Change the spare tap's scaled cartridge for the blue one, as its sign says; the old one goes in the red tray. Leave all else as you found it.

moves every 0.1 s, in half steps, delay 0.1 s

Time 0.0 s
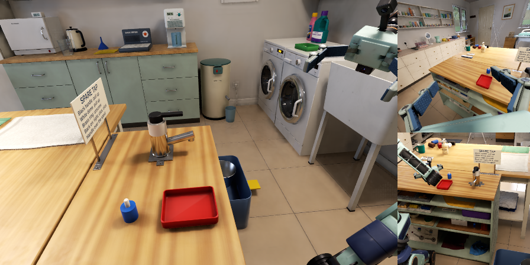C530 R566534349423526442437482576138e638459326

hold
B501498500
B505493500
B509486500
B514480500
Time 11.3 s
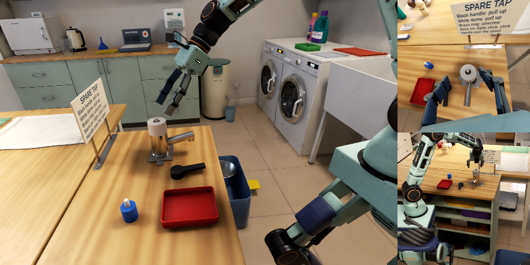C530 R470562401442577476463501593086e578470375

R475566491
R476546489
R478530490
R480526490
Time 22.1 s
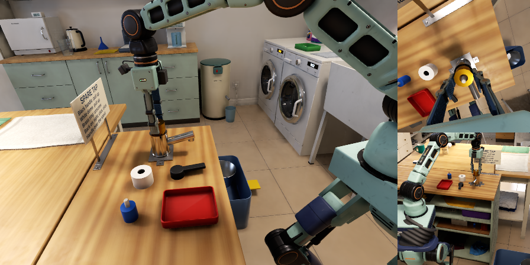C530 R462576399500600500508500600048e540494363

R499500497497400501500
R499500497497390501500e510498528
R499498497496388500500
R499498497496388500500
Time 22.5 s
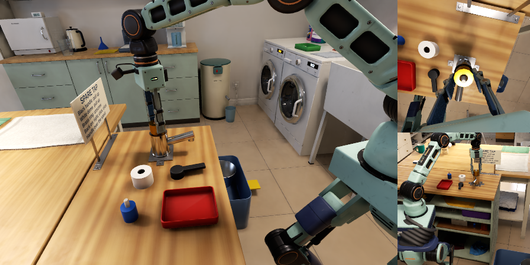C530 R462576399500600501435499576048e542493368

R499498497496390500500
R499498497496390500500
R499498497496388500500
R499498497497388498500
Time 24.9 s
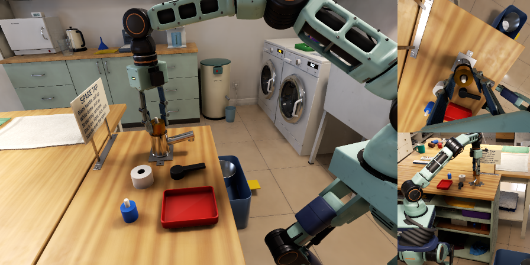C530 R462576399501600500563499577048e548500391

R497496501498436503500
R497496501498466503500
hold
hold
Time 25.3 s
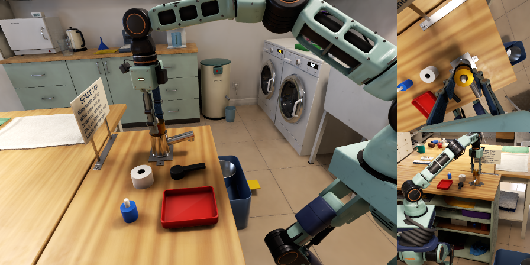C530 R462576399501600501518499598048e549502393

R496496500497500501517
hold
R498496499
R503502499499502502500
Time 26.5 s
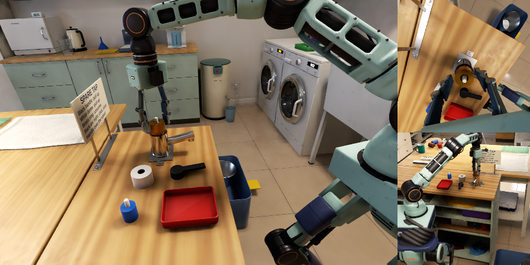C530 R461576399500600500579500561065e548500390

R500500500501608498500
R500500500501608498500
R500500500501606498500
R500502500501608498500
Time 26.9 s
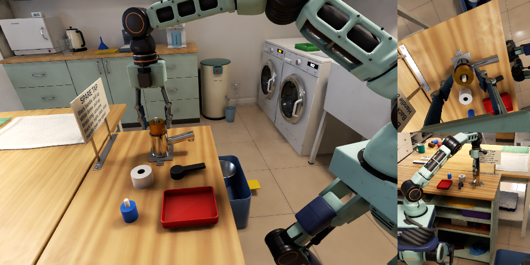C530 R462575399500600500599500486065e547498386

R501500498501606498500
R500500500501608498500
R500500500503606499500e499494487
R500500500503608499500
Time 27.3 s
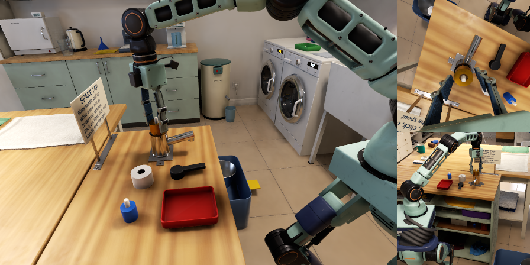C530 R462576399500600499558499419065e546496382

R502500501500606500500
R500500500500606500500
R500500500501606498500
R498500499501608498500
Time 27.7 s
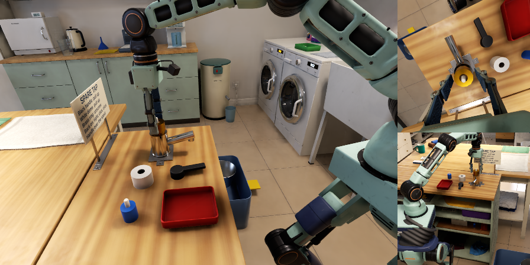C530 R462576399500600499482499402065e546494379

R500500500501608498500
R500500500503606499500
R500500500503606499500
R500500500501608498500
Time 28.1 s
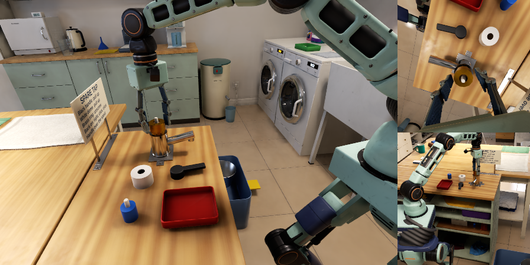C530 R461576399500600500412500453065e544493373

R502500501501608498500e496500488
R500502500503606499500
R500500500502606501500
R498500499500608500500
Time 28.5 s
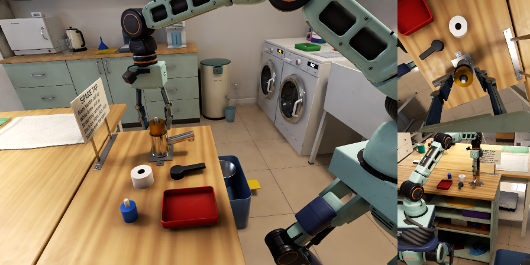C530 R462576399500600500405500531065e542493370

R502500501501608498500
R500502500501606498500
R500500500503608499500
R500500500503608499500
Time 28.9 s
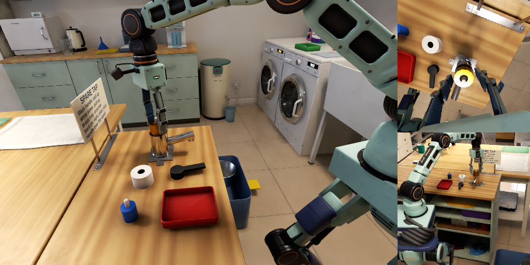C530 R462576399500600499448501585065e541493366

R501500498501602498500
R500500500500584500500
R499500502502562501500
R500500500500532500500
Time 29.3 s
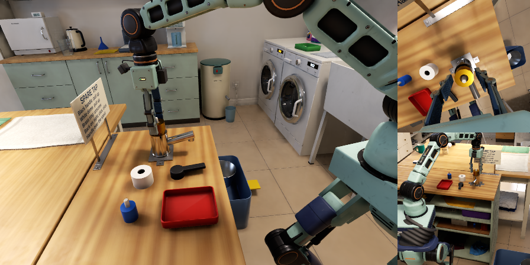C530 R462576399500600499525501597065e539494362

R500500500500510500500
hold
R500500500501498498460
R500500500501498498460
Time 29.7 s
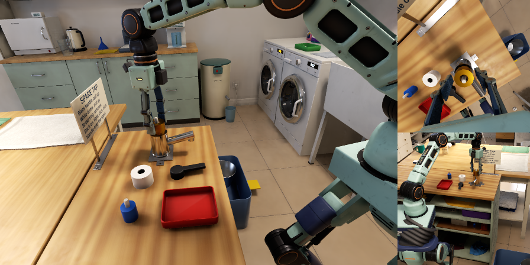C530 R462576399499600499534501594065e539494362

R500502500500500500460
R501500498500500500460
R501500498500500500490
R501500498500500500490
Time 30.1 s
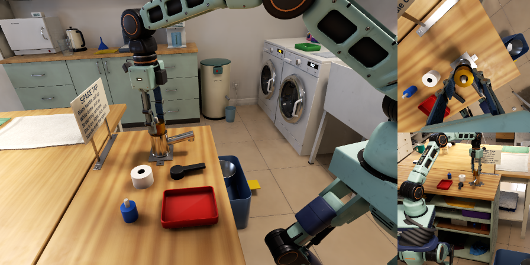C530 R462576399500600500533500594049e539494362

R501500498500496500490
R501500498500478500500
R501500498500454500500
R501500498497426501500
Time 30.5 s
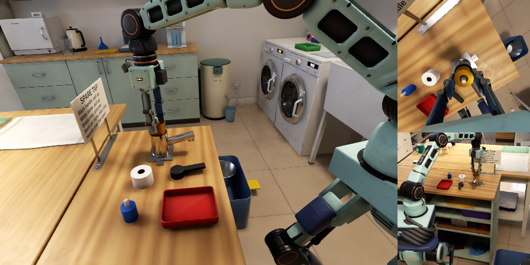C530 R462576399500600500523500597049e539494362

R501500498497402501500
R501500498497392501500e510498525
R500500500497392501500
R500500500496394500500
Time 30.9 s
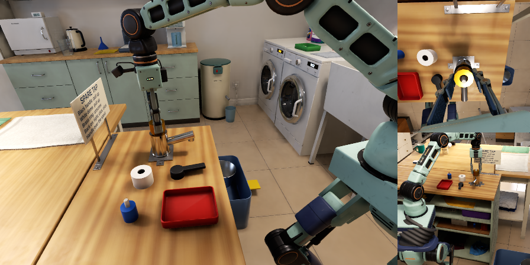C530 R462576399500600501462499592049e541493365

R500500500496394500500
R500500500496392500500
R500500500496392500500
R498498499497392498500
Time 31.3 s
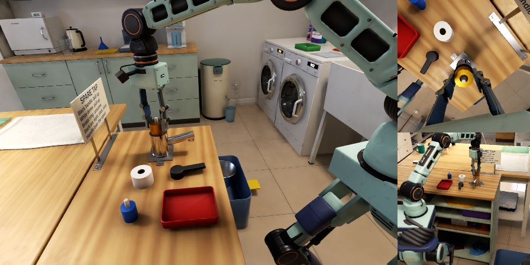C530 R462576399499600501407499537049e543493369

R498498499498392499500
R498498499498394499500
R498498499498392499500e504506527
R498498499498392499500
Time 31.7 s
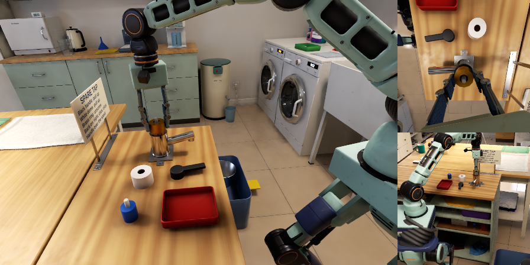C530 R462576399499600500409499459049e544493373

R498498499497392501500
R498498499497392501500
R498498499499392502500
R498498499497392501500
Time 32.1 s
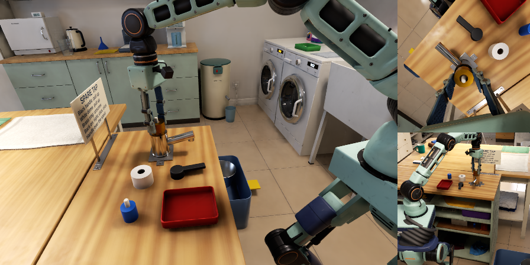C530 R462576399500600500466500406049e545494377

R498498499496394502500
R498498499496392502500
R498498499496394502500
R497496498496394500500e504516527
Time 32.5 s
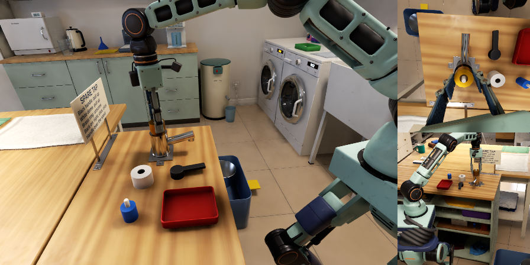C530 R462576399500600501545501411049e546495381

R497496498496392500500
R498496499496394500500
R498496499496392500500
R498496499496394500500
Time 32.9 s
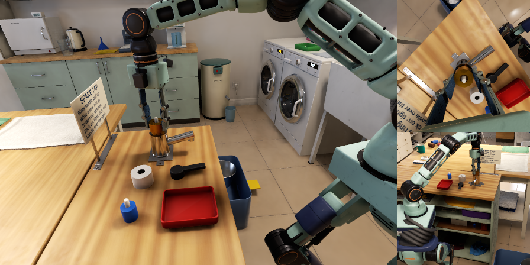C530 R462576399500600501596500470049e548497385

R498496499497392501500
R498496499497392501500
R498496499499392502500
R498496499499392502500
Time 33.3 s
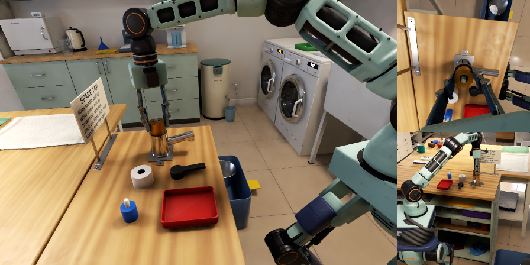C530 R462576399500600500588500548049e548499389

R498496499498396503500e503514521
R498496499496416502500
R498496499496438502500
R498496499496468502500
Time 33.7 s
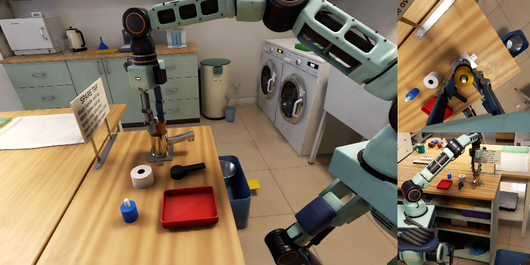C530 R462576399501600501533499594049e548502392

hold
R498496499499498502500
hold
hold
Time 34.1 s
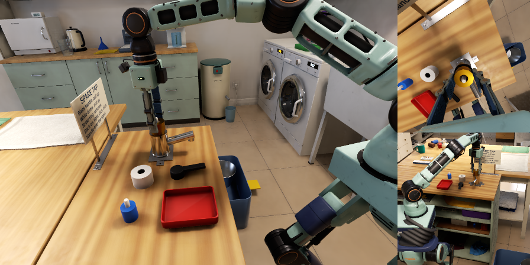C530 R462576399501600501518499598049e548502393

R498496499499502502516
hold
hold
hold
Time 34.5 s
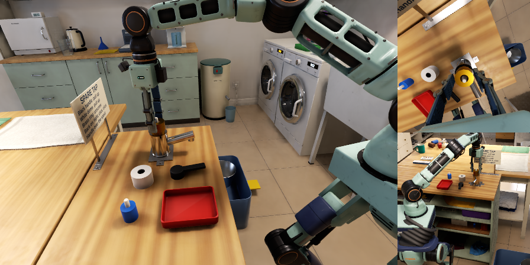C530 R461575399500600500518500598061e549502393

R502502501498504499500
R502500501498522499500
R500500500500546500500
R499500497502574501500
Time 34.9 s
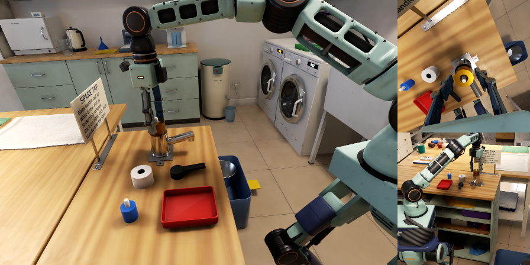C530 R462575399500600499525500597065e549502393

R501502498501596498500
R500500500501606498500
R499500502501608498500e498492489
R500500500501608498500
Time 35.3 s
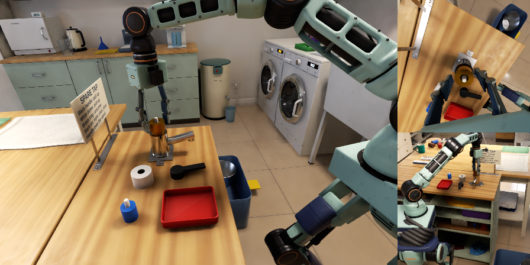C530 R461575399500600500585500553065e548499389

R502500501501608498500
R501500498501606498500
R500500500501606498500
R500500500501608498500
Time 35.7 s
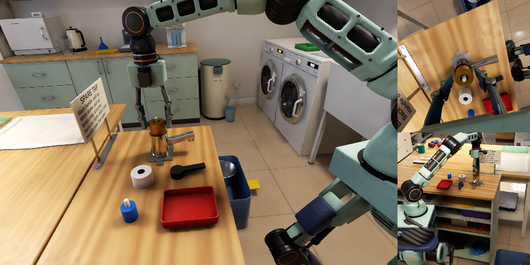C530 R462575399500600500599500486065e547497386

R500500500503608499500
R500500500503608499500
R500500500501606498500
R500500500500606500500e498496489
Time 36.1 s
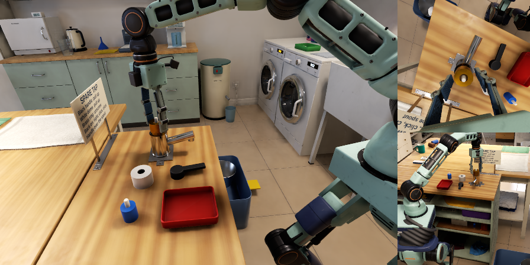C530 R462575399500600500549500413065e546495381

R500500500500606500500
R500500500501606498500
R500500500501606498500
R500502500501608498500
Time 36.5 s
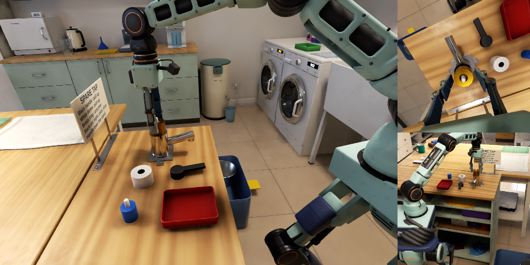C530 R462575399500600499482499402065e545494378

R500500500501608498500
R498500499503606499500
R500500500503608499500
R500500500501608498500e496500488
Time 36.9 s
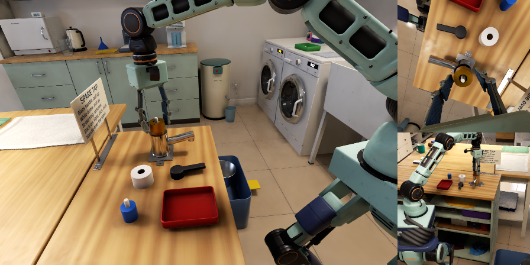C530 R461575399500600500417500445065e544494374

R500500500500608500500
R500502500501606498500
R500500500503606499500
R500500500503606499500
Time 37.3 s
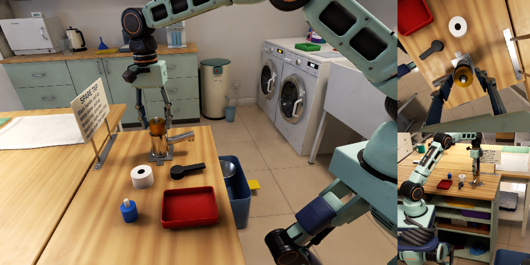C530 R462575399500600499403500522065e543494371

R502500501503608499500
R500500500500606500500
R498500499500606500500
R500500500503606499500
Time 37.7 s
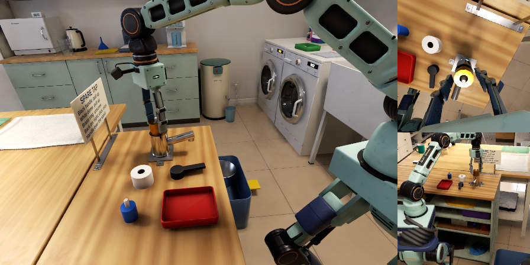C530 R462575399500600499448500586065e541493366

R500502500503604499500
R501500498501586498500e497502491
R500500500500562500500
R499500502500532500500
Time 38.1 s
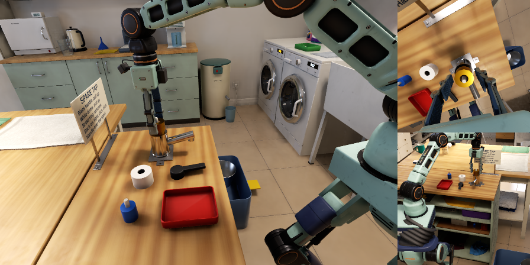C530 R462575399500600500519500598065e540494362

R500500500500510500500
hold
R500500500500500500460
R500500500500500500460
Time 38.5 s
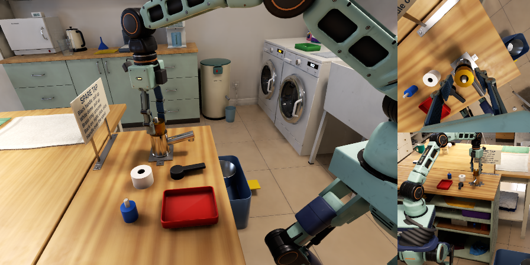C530 R462575399500600499533501594065e539494362

R500500500500500500460
R500500500500500500460
R499500497500498500490
R501500498500498500490
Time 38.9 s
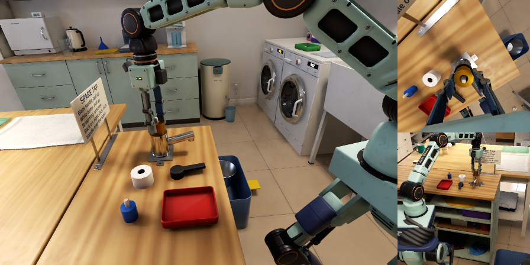C530 R462575399500600500534501594049e539494362

R501500498500496500490
R501500498500478500500
R501500498500454500500
R501500498500426500500
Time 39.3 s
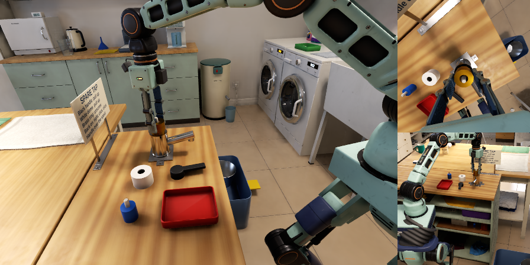C530 R462575399500600500522500597049e540494363

R501500498497404501500
R500500500497394501500
R500500500497390501500
R500500500497392501500
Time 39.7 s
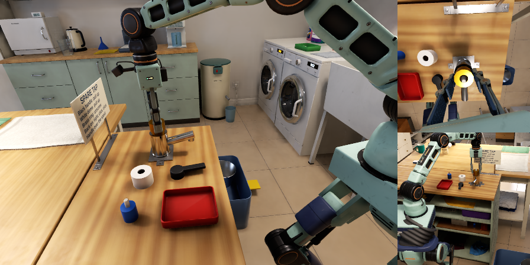C530 R462575399500600500463500593049e541493365

R500500500497392501500
R500500500496392500500
R498498499496394500500
R498498499498392499500e506506528
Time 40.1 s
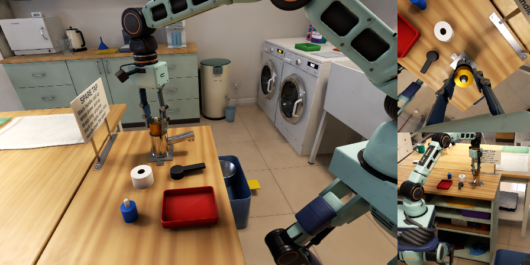C530 R462575399499600500407499537049e543493369

R498498499498394499500
R498498499498394499500
R498498499497392501500
R498498499497390501500
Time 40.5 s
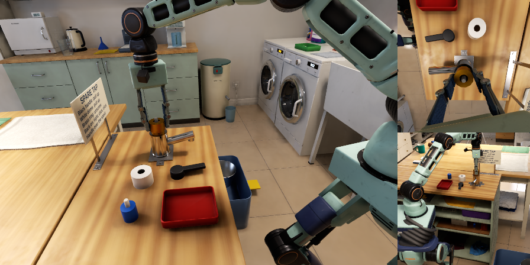C530 R462575399500600500409500460049e544493374

R498498499497392501500
R498498499497394501500
R498498499496394502500
R498498499496392502500
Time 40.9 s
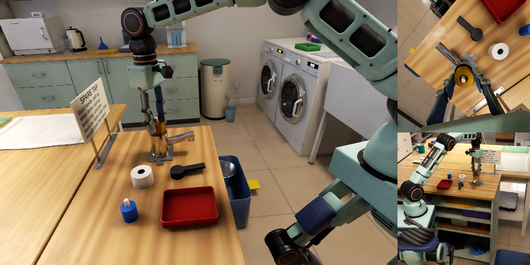C530 R462575399501600501466501406049e545494377

R498498499496392502500
R498498499494392501500
R498498499494392501500
R498498499497394501500e504512527
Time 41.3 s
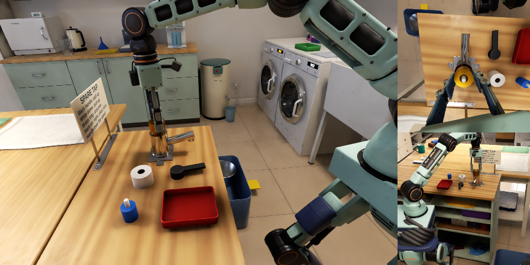C530 R462575399500600501545501411049e546495381

R498498499497394501500
R498496499497394501500
R498496499497394501500
R498496499497394501500
